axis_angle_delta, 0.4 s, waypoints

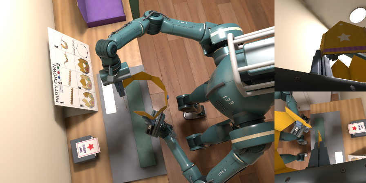R 522 -59 408, -7 56 -83, 99 13 0, 0. L 445 43 343, 38 -23 90, -54 -84 1, 1. Base. Camera 474 257 1379, -1 -30 -95, -98 20 -5

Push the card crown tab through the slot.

right position: -0.5 1.1 0.0; rotation: 0.97 0.25 0.06 0.8; gripper: 0.0
left position: -0.1 -0.7 0.0; rotation: -0.58 -0.25 0.77 2.3; gripper: 0.0
base: 0.0 0.0 0.0
